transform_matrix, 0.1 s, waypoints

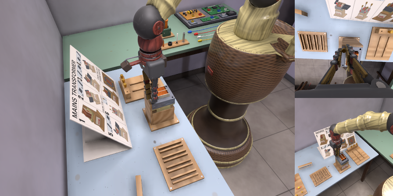R 574 247 183, 0 0 -100, 19 -98 0, 13. Base. Camera 669 705 680, -11 -67 -73, -97 22 -6
matrix: 0.981 0.192 -0.003 0.574 0.192 -0.981 0.001 0.247 -0.002 -0.001 -1.000 0.183; gripper: 0.013
base: 0.000 0.000 0.000

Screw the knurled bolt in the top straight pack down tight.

matrix: 0.948 -0.319 -0.003 0.575 -0.319 -0.948 0.001 0.248 -0.003 0.000 -1.000 0.184; gripper: 0.007
